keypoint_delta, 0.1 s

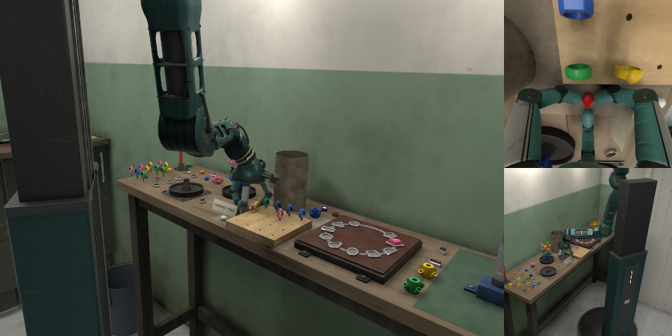R 0 407 995, 0 100 0, -94 0 -33, 23, tips 0 -20 136, 17 10 136, -18 10 136. Base. Camera 1254, 1 27 96, 100 -3 0

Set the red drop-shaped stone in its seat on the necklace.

R500501500493500497507500502t500505500i496498500m504498500 B500500500
